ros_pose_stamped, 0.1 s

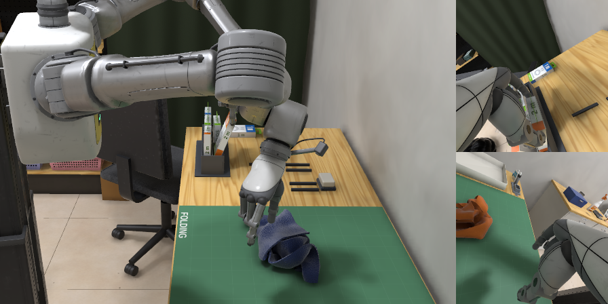R 446 -338 1014, -1 0 -100, -72 -70 1, 53, tips 11 4 134, 16 99 135, 7 47 80, -11 44 71. L 536 293 1011, 9 0 -100, -15 -99 -1, 43, tips 12 -10 134, 16 -93 136, 7 -47 73, -11 -44 65. Base. Camera 143 -1241 1636, 22 88 -43, 97 -23 2
right_pose: {position: {x: 0.4457, y: -0.3384, z: 1.0136}, orientation: {x: 0.921, y: -0.389, z: -0.002, w: 0.003}}
right_gripper: {position: 0.0529}
right_thumb: {thumb_x: 0.0109, thumb_y: 0.0038, thumb_z: 0.1342}
right_index: {index_x: 0.0162, index_y: 0.0988, index_z: 0.1353}
right_middle: {middle_x: 0.0066, middle_y: 0.0470, middle_z: 0.0802}
right_ring: {ring_x: -0.0110, ring_y: 0.0438, ring_z: 0.0710}
left_pose: {position: {x: 0.5361, y: 0.2927, z: 1.0112}, orientation: {x: -0.996, y: 0.077, z: -0.043, w: 0.003}}
left_gripper: {position: 0.0432}
left_thumb: {thumb_x: 0.0120, thumb_y: -0.0104, thumb_z: 0.1341}
left_index: {index_x: 0.0164, index_y: -0.0927, index_z: 0.1357}
left_middle: {middle_x: 0.0066, middle_y: -0.0470, middle_z: 0.0733}
left_ring: {ring_x: -0.0107, ring_y: -0.0443, ring_z: 0.0652}
base: {forward: 0.0000, left: 0.0000, turn_left: 0.000}

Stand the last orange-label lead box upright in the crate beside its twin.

right_pose: {position: {x: 0.4457, y: -0.3383, z: 1.0136}, orientation: {x: 0.921, y: -0.389, z: -0.002, w: 0.003}}
right_thumb: {thumb_x: 0.0107, thumb_y: 0.0038, thumb_z: 0.1341}
right_index: {index_x: 0.0162, index_y: 0.0982, index_z: 0.1353}
right_middle: {middle_x: 0.0066, middle_y: 0.0471, middle_z: 0.0804}
right_ring: {ring_x: -0.0110, ring_y: 0.0438, ring_z: 0.0711}
left_pose: {position: {x: 0.5368, y: 0.2927, z: 1.0043}, orientation: {x: -0.996, y: 0.077, z: -0.044, w: 0.003}}
left_gripper: {position: 0.0280}
left_thumb: {thumb_x: 0.0120, thumb_y: -0.0147, thumb_z: 0.1341}
left_index: {index_x: 0.0166, index_y: -0.0878, index_z: 0.1357}
left_middle: {middle_x: 0.0066, middle_y: -0.0470, middle_z: 0.0737}
base: {forward: -0.0001, left: 0.0000, turn_left: 0.000}
